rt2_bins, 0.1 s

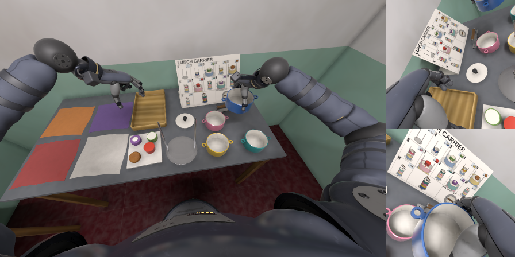R 543 -287 256, 0 0 -100, 100 -6 0, 96, tips 16 -22 117, 21 113 120, 4 111 122, -12 108 121, -28 107 101. L 545 173 312, 0 0 -100, -64 77 0, 79, tips 15 0 125, 24 -95 126, 6 -94 125, -10 -40 66, -21 -39 59. Base. Head -9 54. Camera 122 -11 657, 58 -9 -81, -15 -99 0

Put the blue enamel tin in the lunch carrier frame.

0 124 141 140 128 127 129 0 128 128 128 128 128 128 128 128 128 128 128 128 128 128 128 127 130 126 127 128 120 74 128 141 127 128 124 127 128 122 128 128 128 130 129 128 129 128 128 128 128 128
